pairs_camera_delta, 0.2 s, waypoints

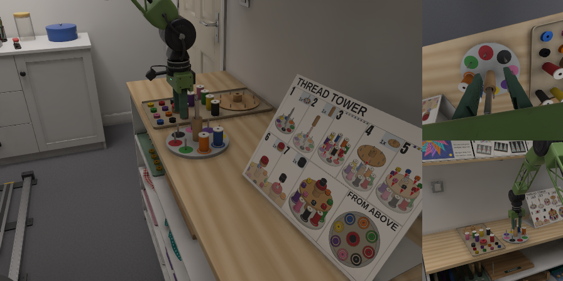R -92 -81 1076, 0 88 48, -39 -44 81, 44. Base. Camera 1369, 0 -88 -48

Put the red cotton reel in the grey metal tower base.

position x=-13 y=-23 z=+46 rotation rx=+0.1 ry=-0.1 rz=+0.2 | base forward=+0 left=+0 turn_left=+0.0
